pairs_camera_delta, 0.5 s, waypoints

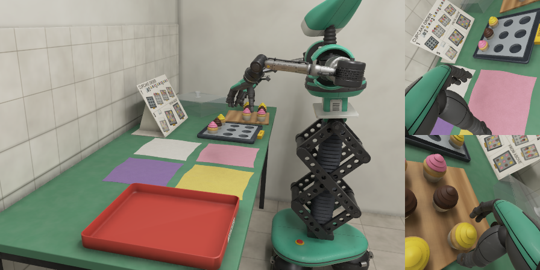R 291 -204 2352, -2 95 31, -86 14 -49, 72, tips 15 3 125, 23 90 126, 6 90 125, -10 41 66, -21 39 60. L 174 -120 1548, -1 96 30, 52 26 -81, 96, tips 15 12 123, 21 -106 124, 4 -106 125, -13 -107 122, -28 -104 102. Base. Camera 585, 2 -95 -30

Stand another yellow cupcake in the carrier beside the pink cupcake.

R: position x=+0 y=+21 z=+7 rotation rx=-0.2 ry=-0.9 rz=+0.0 grip=+1 thumb thumb_x=+0 thumb_y=+0 thumb_z=+0 index index_x=+0 index_y=+0 index_z=+0 middle middle_x=+0 middle_y=+0 middle_z=+0 ring ring_x=+0 ring_y=+0 ring_z=-1 little little_x=+0 little_y=+0 little_z=+0 | L: position x=+1 y=+0 z=+0 rotation rx=-0.3 ry=-0.1 rz=-0.2 | base forward=+0 left=+0 turn_left=+0.0
